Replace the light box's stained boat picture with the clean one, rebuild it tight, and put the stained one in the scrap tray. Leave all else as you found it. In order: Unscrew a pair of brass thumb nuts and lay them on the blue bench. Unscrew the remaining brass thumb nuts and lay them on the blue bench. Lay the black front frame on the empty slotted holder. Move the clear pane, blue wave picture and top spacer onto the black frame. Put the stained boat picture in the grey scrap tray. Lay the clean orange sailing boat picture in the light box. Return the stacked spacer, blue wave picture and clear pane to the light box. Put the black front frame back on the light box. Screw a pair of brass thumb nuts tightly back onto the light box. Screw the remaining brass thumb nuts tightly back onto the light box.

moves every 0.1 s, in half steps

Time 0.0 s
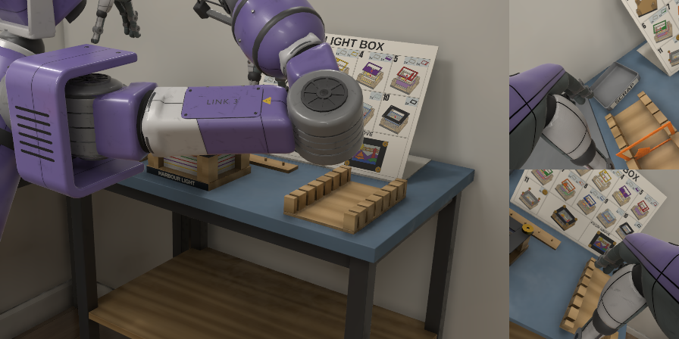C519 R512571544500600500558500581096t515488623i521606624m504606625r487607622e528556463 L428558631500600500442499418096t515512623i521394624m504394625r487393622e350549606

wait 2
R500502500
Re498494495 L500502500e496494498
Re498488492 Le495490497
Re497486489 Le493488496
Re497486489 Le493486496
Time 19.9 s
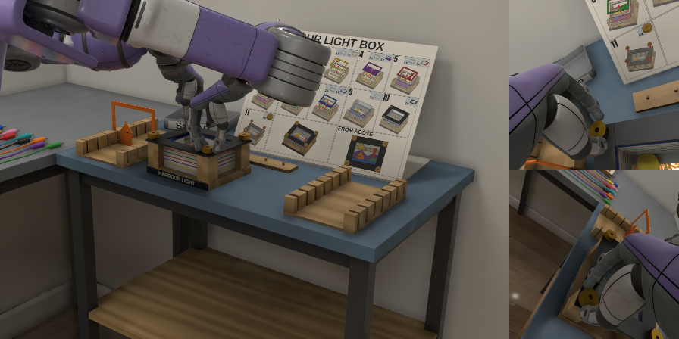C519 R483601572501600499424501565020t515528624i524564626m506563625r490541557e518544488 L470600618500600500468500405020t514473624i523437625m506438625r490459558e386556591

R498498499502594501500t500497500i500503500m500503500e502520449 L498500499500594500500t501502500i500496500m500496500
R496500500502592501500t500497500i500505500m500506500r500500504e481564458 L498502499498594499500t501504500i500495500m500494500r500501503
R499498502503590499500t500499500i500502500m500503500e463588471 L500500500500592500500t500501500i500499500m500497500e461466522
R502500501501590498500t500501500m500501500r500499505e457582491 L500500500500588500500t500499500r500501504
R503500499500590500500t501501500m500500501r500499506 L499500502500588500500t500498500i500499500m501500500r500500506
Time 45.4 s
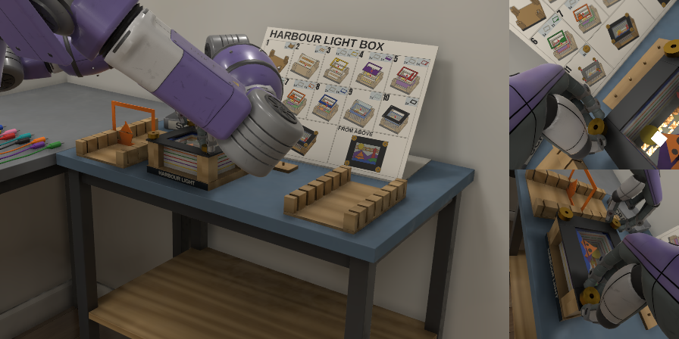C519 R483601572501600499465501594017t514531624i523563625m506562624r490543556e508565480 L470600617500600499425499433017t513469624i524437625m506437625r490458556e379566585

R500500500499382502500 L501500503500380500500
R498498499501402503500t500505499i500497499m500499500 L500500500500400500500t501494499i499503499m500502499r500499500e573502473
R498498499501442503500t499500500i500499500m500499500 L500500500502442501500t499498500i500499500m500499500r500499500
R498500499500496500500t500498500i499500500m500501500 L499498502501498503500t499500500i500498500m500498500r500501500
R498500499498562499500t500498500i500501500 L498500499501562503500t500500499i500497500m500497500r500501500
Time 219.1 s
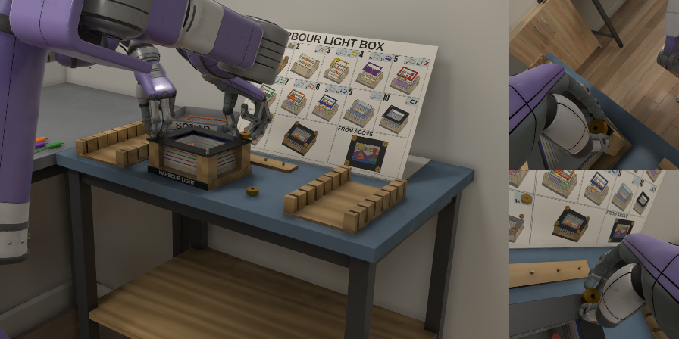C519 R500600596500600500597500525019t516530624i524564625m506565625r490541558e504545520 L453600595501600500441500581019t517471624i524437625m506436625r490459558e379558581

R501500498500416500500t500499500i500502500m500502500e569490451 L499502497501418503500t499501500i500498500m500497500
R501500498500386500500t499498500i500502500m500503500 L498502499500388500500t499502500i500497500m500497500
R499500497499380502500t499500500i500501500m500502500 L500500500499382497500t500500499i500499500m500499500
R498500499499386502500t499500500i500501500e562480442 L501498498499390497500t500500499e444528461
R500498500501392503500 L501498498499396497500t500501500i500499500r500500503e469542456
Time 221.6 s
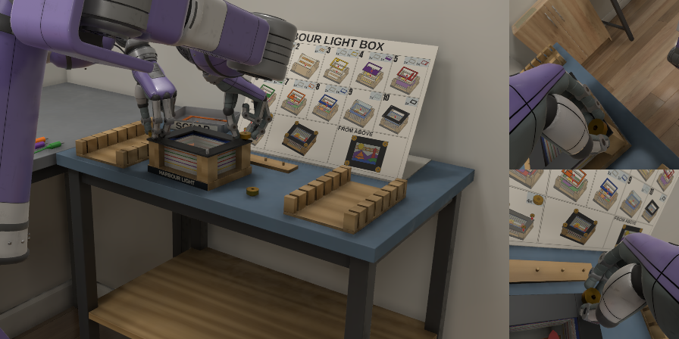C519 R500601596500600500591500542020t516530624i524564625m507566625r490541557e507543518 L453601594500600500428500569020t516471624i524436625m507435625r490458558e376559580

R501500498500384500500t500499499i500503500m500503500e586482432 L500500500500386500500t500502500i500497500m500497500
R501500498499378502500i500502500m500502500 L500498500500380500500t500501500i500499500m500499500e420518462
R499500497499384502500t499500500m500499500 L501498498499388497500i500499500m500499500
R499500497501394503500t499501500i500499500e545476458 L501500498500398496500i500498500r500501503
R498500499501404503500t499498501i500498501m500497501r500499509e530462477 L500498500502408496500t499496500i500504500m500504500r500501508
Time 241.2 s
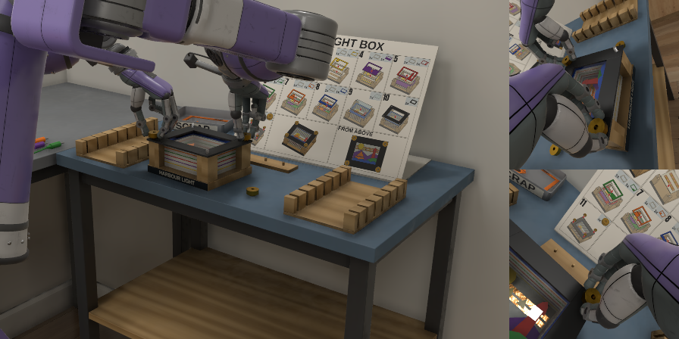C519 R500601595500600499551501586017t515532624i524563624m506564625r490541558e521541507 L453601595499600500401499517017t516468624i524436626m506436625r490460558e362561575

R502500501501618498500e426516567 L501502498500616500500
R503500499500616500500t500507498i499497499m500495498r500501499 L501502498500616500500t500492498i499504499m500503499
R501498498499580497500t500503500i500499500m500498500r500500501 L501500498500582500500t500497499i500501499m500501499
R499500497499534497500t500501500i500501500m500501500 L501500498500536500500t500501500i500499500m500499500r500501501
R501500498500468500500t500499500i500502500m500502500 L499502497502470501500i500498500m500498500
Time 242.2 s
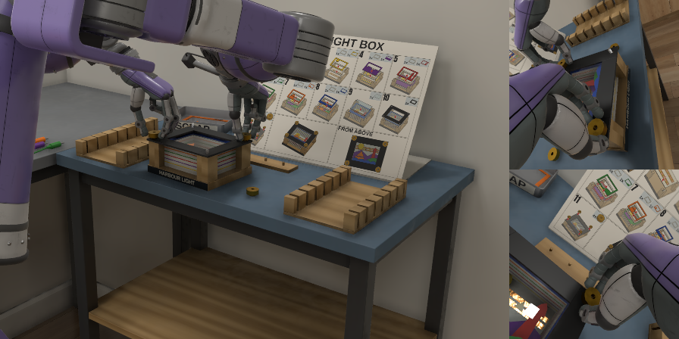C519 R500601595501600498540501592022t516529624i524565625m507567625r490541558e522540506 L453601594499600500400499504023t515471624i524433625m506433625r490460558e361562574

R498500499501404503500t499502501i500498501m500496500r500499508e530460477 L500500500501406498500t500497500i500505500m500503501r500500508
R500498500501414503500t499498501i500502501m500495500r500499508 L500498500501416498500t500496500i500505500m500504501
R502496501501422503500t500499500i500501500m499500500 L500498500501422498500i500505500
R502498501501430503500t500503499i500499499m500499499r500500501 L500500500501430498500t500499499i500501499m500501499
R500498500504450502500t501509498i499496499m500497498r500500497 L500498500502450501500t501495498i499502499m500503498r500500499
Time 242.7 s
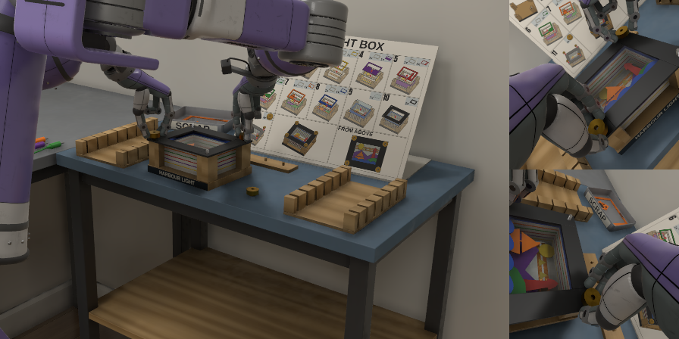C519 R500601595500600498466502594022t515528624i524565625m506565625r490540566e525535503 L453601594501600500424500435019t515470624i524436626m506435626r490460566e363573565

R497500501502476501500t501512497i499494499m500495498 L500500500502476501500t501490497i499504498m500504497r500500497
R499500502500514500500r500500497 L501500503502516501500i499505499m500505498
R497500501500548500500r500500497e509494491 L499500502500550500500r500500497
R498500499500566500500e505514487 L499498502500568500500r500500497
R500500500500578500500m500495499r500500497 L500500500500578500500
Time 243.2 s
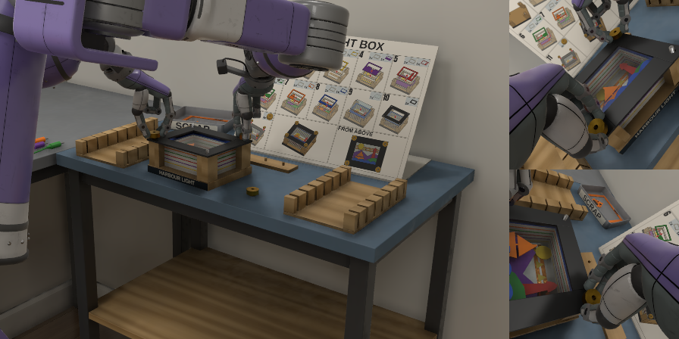C519 R500601595500600499484501599017t515531623i523562625m506564625r490540561e526537502 L453601594500600500413500451017t516468624i524437625m506436625r490460562e360569568

R502500501501586498500r500501497 L500500500500584500500r500500497e491464529
R502500501501594498500m500494498 L500500500500592500500
R502500501501604498500 L500500500499602502500r500499497
R502500501501610498500i500496499r500501498 L502500501499610502500
R502500501501620498500e424518566 L502500501500620500500
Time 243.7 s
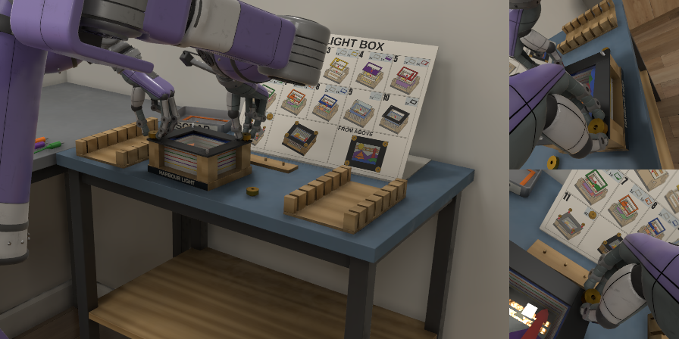C519 R500601596500600500566500575017t516531624i523562625m507564625r490541558e518543509 L453601595499600500406499535017t516468624i524437625m506436625r490459558e365561576

R503500499498618499500t500507498i500497499m500495498 L500500500500618500500t500492498m500503499r500499499
R501498498498586499500t500503500i499499500m500498500r500500501 L501500498500586500500t500497499i500502499m500501499r500500499
R499500497499540497500t500501500i499501500m500501500r500499501 L501500498500542500500t500501500i500499500m500499500r500500501
R500500496501474498500t500499500i500502500m500501500 L501500498500476500500
R501500498500416500500t500499500i500502500m500502500e571488452 L501500498500416500500t500501500i500498500m500498500
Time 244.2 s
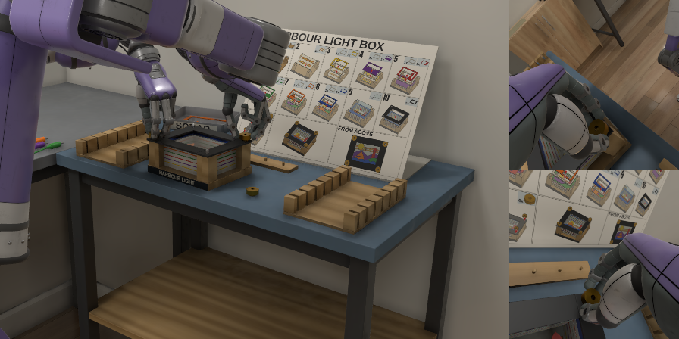C519 R500601596500600500595500532020t516530624i523564625m507565625r490541557e506545518 L453601595500600500436500577020t516470624i524436625m506435625r490458558e377559581

R501500498499388502500t500498500i500502500m500502500 L499500497500388500500t500501500i500497500m500497500
R499500497499384502500t500501499i499500500m500501500 L499498497501384498500t500500499i500499500m500499500
R499500497499386502500t500500499i500501500e563478441 L501498498499388497500i500499500e439524461
R500498500501394503500t500499500r500500502 L503498499499398497500t500501500i500499500r500501502e472544454
R500498500501402503500t499502501i501497500m500496500r500499509e533460477 L502500501501406498500t499498501i500503500m501502501r500501508
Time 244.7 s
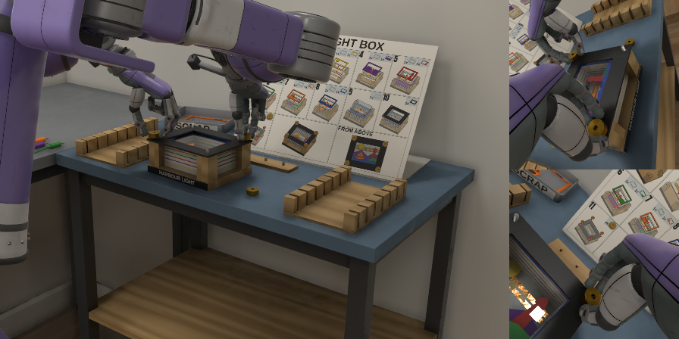C519 R500601595501600498524502597022t516529623i523566625m507567625r490541558e524540504 L453601594499600500401499488022t516471623i524434625m506434625r490459559e360565571

R500498500501414503500t499502501i500496500m500495500 L500500500501416498500t499503501i500504500m501503501
R500496500502422501500t499503500i500496500m499500500 L500498500501424498500m500504500
R500498500502430501500i500500499m500499499r500500501 L499500502500430500500t500497500i499501500m500501500r500500501
R502498501503448504500t500506498i500499499m500497498r500500498e494504508 L500500500500448500500t501491498i499502499m500503498r500500498
R501498503501472503500t500510497i499497499m500495498r500500497 L500500500500474500500t501487497i499504499m500505498r500500497
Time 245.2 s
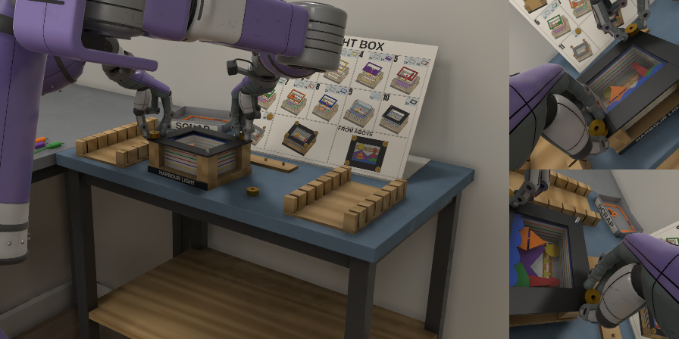C519 R500601595500600499460501591019t516530624i524563625m507565625r490540565e525537503 L453601594500600500429500429019t515470624i524436625m506436625r490460566e365575564

R499498502500512500500i499496499r500500497e502500496 L500500500502512501500t501489497r500500497
R499500502501550498500i499495499m499495499r500500497e507512483 L499500502502550501500i499505498m500506498r500500497
R497500501501570498500t500510497r500500497e501534480 L500500500500572500500t501492498i499504499m500504499r500500497e469464524
R500498500501582498500r500500497e488552489 L500500500499582502500t500496499i500502499m500502499r500500499
R502498501500594500500m500494498r500500497 L500500500499592502500t499500500i500500501m500499500r500500502
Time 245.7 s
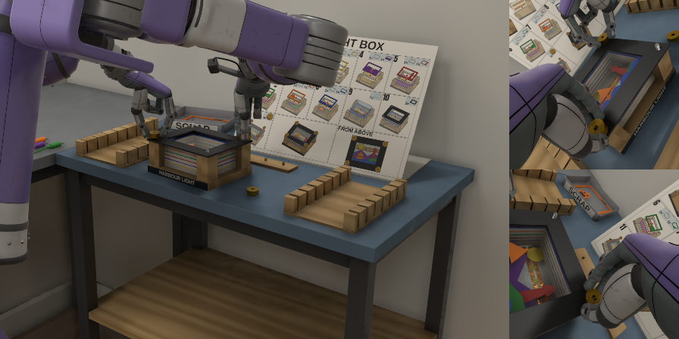C519 R500601595500600499500501600017t515532624i523562625m506565625r490540561e524543501 L453601594499600500406500465017t516469624i524437625m506436625r490459561e360569568

R502500501501604498500r500501497 L500500500500602500500t499501500i500499500m500499500
R502500501501612498500 L499502502500612500500t499502500i500498500m500498500e538476536
R502498501501618498500 L499502502500618500500t499502500i500498500m500498500
R503498499501624498500t500508498i500497499r500501498e416512573 L501500498500624500500
R501498498499612497500t500505499i500498500m500496499r500501499 L501496498500610500500i500499500
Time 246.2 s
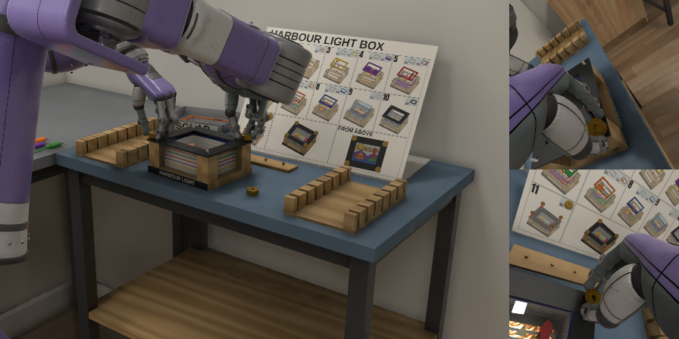C519 R500601595499600500586501552017t515531624i524562625m506564625r490541557e510550513 L453601595500600501421499562023t515472624i524434626m506433625r490459564e372561578

R501498498499568497500t500501500i500499500m500499500r500500501 L501498498500568500500
R499500497498530499500t501500500i500502500m500501500r500499501 L501500498500530500500t500501500r500500501
Rt502499500i500503500m500501500 L501500498500510500500i500499500r500500502
R498500499500502500500t502498500i500503500m500502500 Lt500501500
Rm500501499
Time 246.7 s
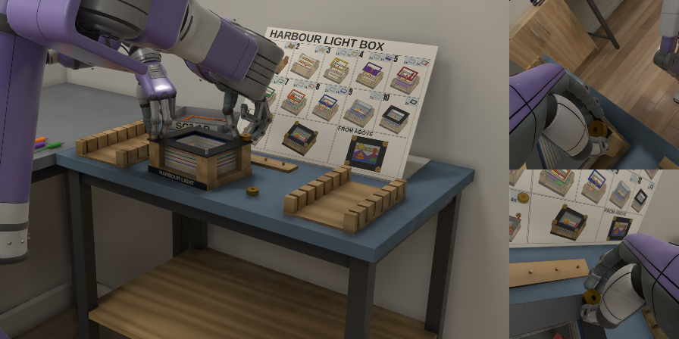C519 R500601595500600499598500521021t515530624i524564625m506567626r490541558e502550519 L453601594500600500445500584025t515473624i524433625m506433625r490459565e380559581

Ri500501500 L500500500
Rt500498500i500503500m500502500 Lt500503500i500498500m500497500
hold
Rt500498500i500503500m500502500r500500502
Rt500498500i500502500r500499505
R501500498t500497500i500502500r500499506
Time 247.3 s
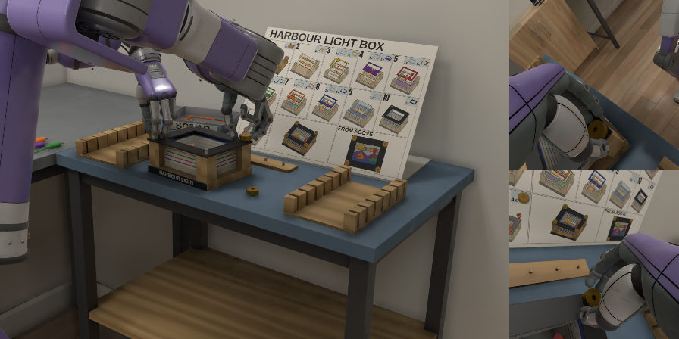C519 R500601595500600499598500522027t515527624i524568625m507570625r490541560e502550519 L453601594500600500445500584030t515476624i524431625m506430625r490459565e380559581

R501500494r500500505
R502500492500486500500r500500504 L499500502500486500500
R501500494500440500500e557498460 L499500502500440500500
R501500498500398500500 L500500500500398500500
R499500497499382502500 L501498498500382500500
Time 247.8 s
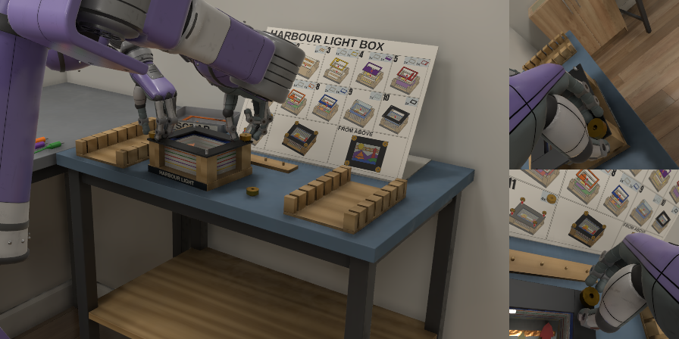C519 R500601594500600499582500557030t515524624i524569625m507570625r490540566e512550511 L453601595499600500418499557030t515476624i524431625m506430625r490459565e371561578

R499500497499380502500e576478434 L500498500499380497500
R500498500501384503500 L500498500499384497500
R500498500501392503500e544462464 L501498498499394497500e474532464
R502498501501402503500 L503498499501404498500
R502498501501416503500 L502500501501416498500
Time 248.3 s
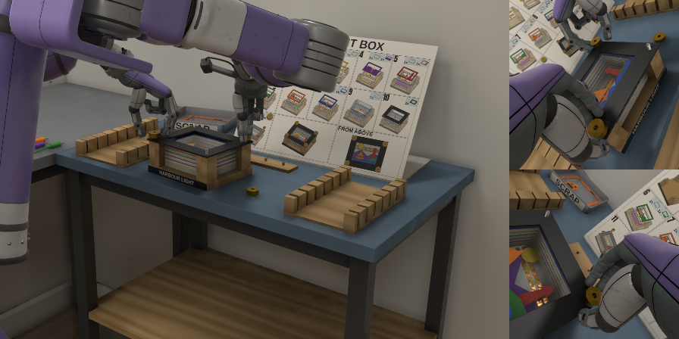C519 R500601594501600498496502600030t515524624i524569625m506570625r490540566e525542500 L453601594500600500408500461030t515476624i524431625m506430625r490459565e360568569

R501498503501420503500t500501500m500498500 L502500501501420498500t500498500i500502500m500502500
R501498503502420501500t500502500m500499500 L500500500500420500500t501496500
R502500501502420501500t500508499i499497500m500496499r500501499 L500502500499420502500t500499500m500501500
R500500500499422502500t500500501i500500501m500499500r500501500 L500502500499422502500t500496499i499503499m500502499
R497498501501446503500t500503500i500496500m500495500 L500500500500446500500t500500501i500501500m500501500
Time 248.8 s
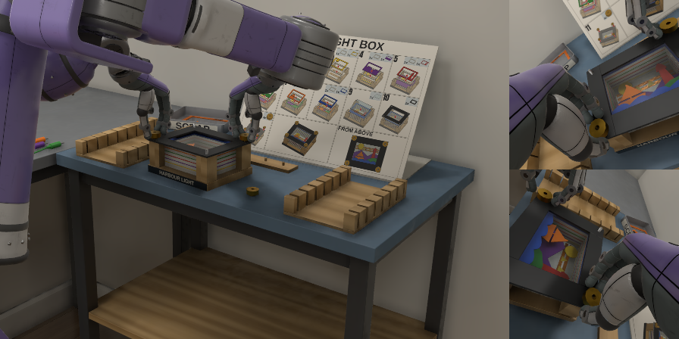C519 R501601594500600499431501572024t515529624i523568625m506567625r490541565e520543506 L453601595501600500458500409026t515473624i524433625m506432625r490459565e372579561

R497500501502476501500t500502500i500496500m500501500r500500501 L500500500500476500500t500497500i500505500m500505500
Rt500505500i500494500m500501500 Lt500497500
Rt500499500i500498500m499500500 Lt500495500i500504500m500505500
R500500500t500505498i500498499m500495499r500500499 Lt501494499i499502499m500501499
Rt501513496i499496498m500492498r500500497 Lt501487496i499505498m500504498r500500498
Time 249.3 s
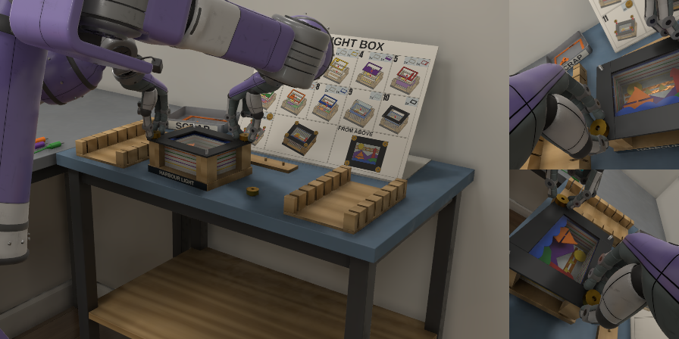C519 R500601594500600500423500564021t515529624i524563625m506566625r490541566e518543508 L453601595501600500468501405019t515471625i524437626m506437625r490459565e375580560

Rt502519494i499493498m500490497 Lt502483494i499507497m500505497r500500497
R500498500500502500500i499494498r500500497 L500500500500502500500t501487496i499506498m500504498
R500500500500526500500m499490496r500500497 L500500500500528500500i499507498m500505498r500500497
R499500502498558499500t501513496i499497499m500492497e536490462 L500500500501558503500r500500497
R500500500501576498500t501511497r500500497 L500500500502576501500t502486496i499508498
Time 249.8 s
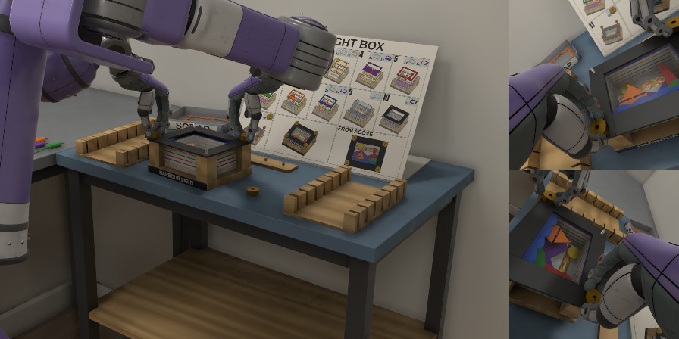C519 R500601594500600499438501578016t515531624i523561624m506565625r490541561e522542505 L453601595500600500449500414017t515469624i524436625m506437624r490459561e370578562

R500500500501580498500e529490466 L500500500500580500500t502487496m499505498r500500497
R502500501500580500500t502513496m499491497r500501497 L501500498498578499500t502485495i499509497m499506498
R504500500500582500500t502514496i500496499m499489496r500501497 L501500498498580499500t501487496r500499497
R506500501500586500500t503515495 L501502498500586500500t501488497i499509498m500505499
R504500500500596500500t503509498i500498500m499491497r500501498 L500502500499594502500t500486496i498510497m500505498
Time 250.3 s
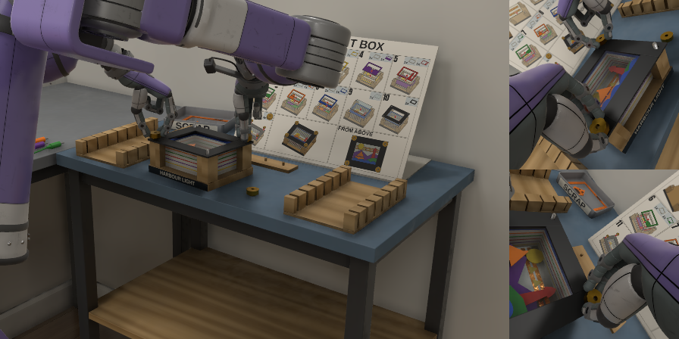C519 R500601594500600499505501600015t514533623i524560624m507566625r490542557e525542500 L453601595500600501404500471016t516468624i524436625m506438624r490459557e359567570

R504500500501606498500t504511496i499498499m499490496 L498502499499602502500t500484495i498512497m500506498r499499499
R504500502501614498500t505514496i499497499m499488496r500501499 L498502499499612502500t499483494i498513496m500507497
R501500503501620498500t506517494i499495498m500488495e429518566 L498502499499618502500r500499499
R502500501501624498500t508517495m500489496 L498502499499624502500t497484495i498515496
R503500499499606497500t509519494m499488495 L497502496499608502500
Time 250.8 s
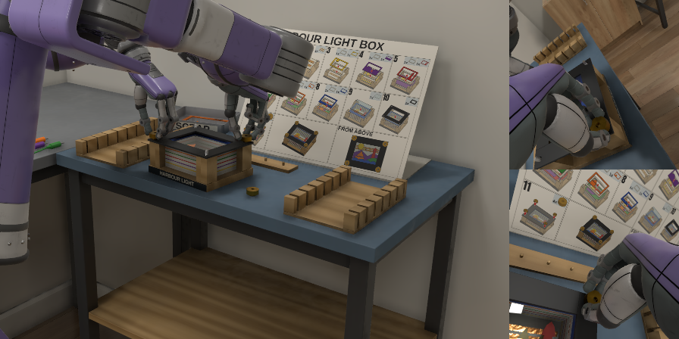C519 R500601594499600500588501547014t514532624i524558623m507564625r490543556e511548514 L454601595501600500424500565014t520466623i524434626m505440624r490457556e373560580

R502500496499562497500t505519494 L496502495499564502500t493486495i498516495m501504498
L496500495
R500498496t498510497i499499500m500490496 Lt490486495m501503499
Rt496501499i500499500m500496499
Rt497502499
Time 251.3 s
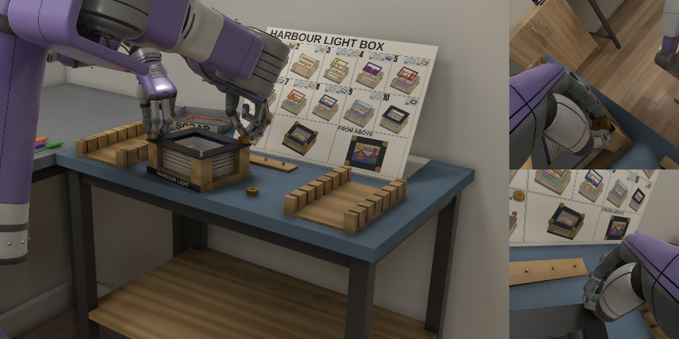C519 R501601594501600500598500521000t519545620i523557623m506558623r490543556e504549518 L453601595500600500444500583014t521467624i524435626m505441624r490457556e380558581

Rt498503499i500497499m500496499 Lt489485494i498515495m501502499
Rt498502500i500498500m500497499
Rt498495502i500501501m500500501
Rt498492503i500503501m500502501r500500501
Ri500502501m500501501r500499503 Lt489484494i497514496m501501500
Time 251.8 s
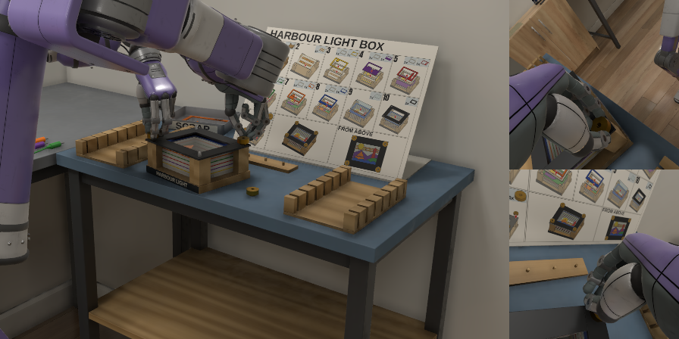C519 R500601594500600500598500522001t516542622i523557624m506558624r490543556e504549518 L453601595500600500444500583014t520468624i525435626m505441624r490457556e380558581

Lt493489497i498509498
R500500500t500493501i500504501m501505501r500499504 Lt498497500i500502500m500501500
Rt500487501i501510501m501511501r500499505 Lt507502501i500499500m500499500
Rt500485501i500513501m500513501r500498507 Lt507503500m499497500
Ri500510500r500499505 Lt505503500i500498499m500497500
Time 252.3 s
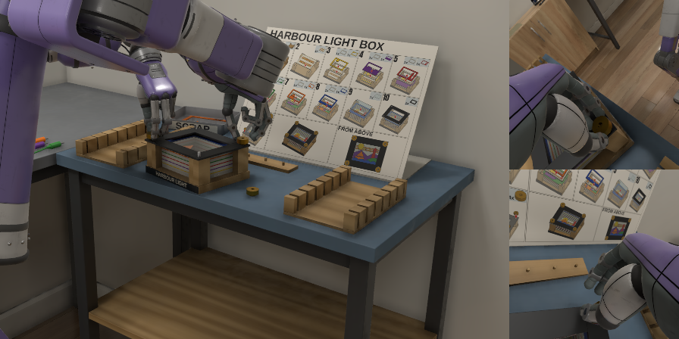C519 R500601594500600500598500522025t515527624i524567626m507568625r490541563e504549518 L453601595500600500445500583017t517469624i525433626m505441624r490457556e380558581

Ri500505500m500505500 Lt503503499i500498499m500496500
Rr500500501 Lt501507500i500494500m500492501r500501502
Rt500499500 Lt498508500i499494500m500490501r500501505
Lt497506501i499497500m501492501r500501505
Lt497503501r500501506
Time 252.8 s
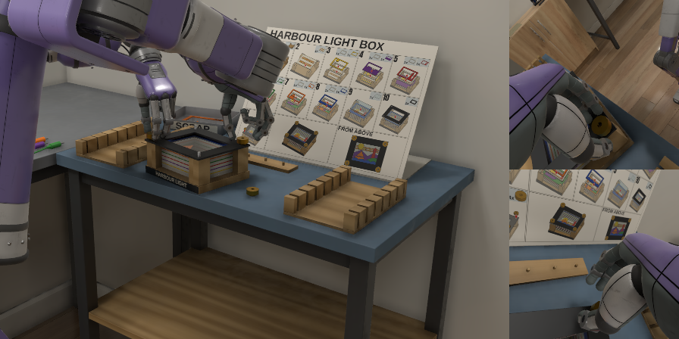C519 R500601594500600500598500522036t515522624i524572626m506572625r490540566e504549518 L453601595500600500445500584034t518477624i524427626m505430625r490458560e380558581

Lt498501500m501498500r500501505
Lt498501500r500501504
R500496500 L500498500r500501503
R500486500 L500486500
R500478496 L498478499r500500501
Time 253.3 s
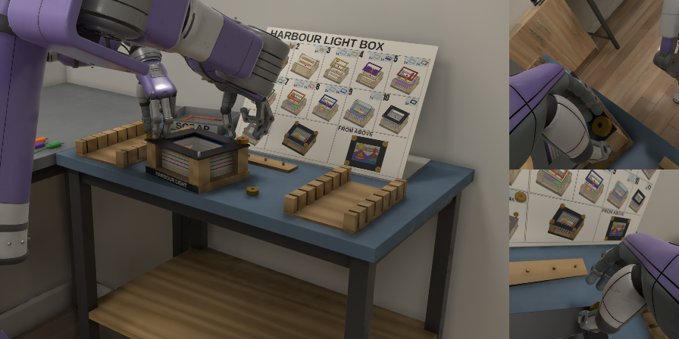C519 R500599594500600500598500522036t515522624i524572626m506572625r490540566e504548518 L453600595500600500445500583036t515479625i524428625m506428625r490460566e380558582

R497484476e520494488 L497484494
R496498464 L496498491
R497514476 L498514495
R499524493499486502500 L501524498500486500500
R499516502499442502500 L500518500500442500500
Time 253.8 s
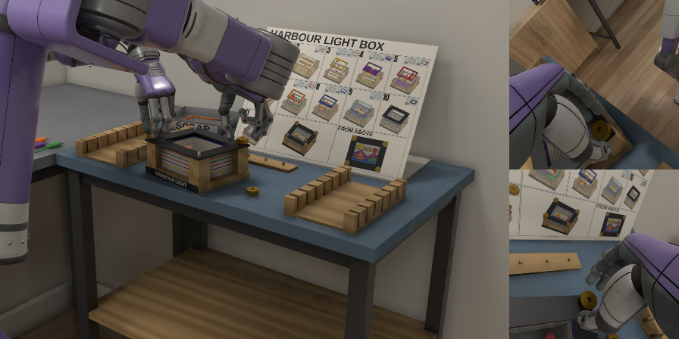C519 R500600589500600500597500526036t515522624i524572626m506572625r490540566e508549514 L453600593500600500442500581036t515479625i524428625m506428625r490460566e378558581

R500506500499402502500t500503500i500496500m500496500e575486440 L499504502500400500500t500495500i500504500m500503501
R501498498500384500500t500505500i500495500m500495500 L498498499501384498500i500505500m500504501
R501498498500392500500t500508500i500494500m500493500 L499496497499394497500t500494500i500508500m500507500
R500496500502434501500t500504500i500494500 L501496498500436496500t500495500m500506500
Rt500503500i500494500m500495500 Lt500495500i500505500m500506500
